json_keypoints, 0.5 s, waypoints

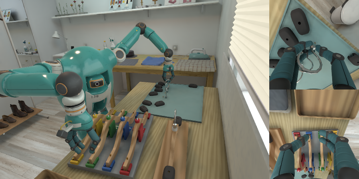R 570 -345 174, 0 1 -100, -88 -47 0, 27, tips 0 -22 146, 12 21 147, -12 22 147. L 277 586 60, 1 1 -100, 57 82 1, 2, tips 0 11 144, 12 -12 146, -12 -5 145. Base. Camera 1004 -513 563, -66 63 -40, 71 70 -7
{"right": {"points": [570.2, -345.4, 293.9, 590.2, -333.5, 173.9, 549.0, -355.6, 173.9], "thumb": [0.0, -22.3, 145.8], "index": [11.5, 21.3, 147.0], "middle": [-11.5, 21.7, 147.0]}, "left": {"points": [276.3, 585.4, 179.7, 283.3, 595.3, 59.8, 270.8, 577.5, 59.6], "thumb": [0.0, 10.7, 144.3], "index": [11.5, -11.8, 146.2], "middle": [-11.5, -4.6, 144.7]}, "base": [0.0, 0.0, 0.000]}

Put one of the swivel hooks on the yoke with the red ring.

{"right": {"points": [570.1, -345.6, 293.8, 590.1, -333.7, 173.8, 548.9, -355.8, 173.8], "thumb": [0.0, -22.3, 145.9], "index": [11.5, 21.5, 147.0], "middle": [-11.5, 21.8, 146.9]}, "left": {"points": [305.7, 522.2, 252.3, 313.1, 530.7, 132.4, 300.4, 515.3, 132.2], "thumb": [0.0, 1.5, 140.3], "index": [11.5, -0.8, 141.4], "middle": [-11.5, 0.0, 142.9]}, "base": [-0.1, 0.0, 0.000]}
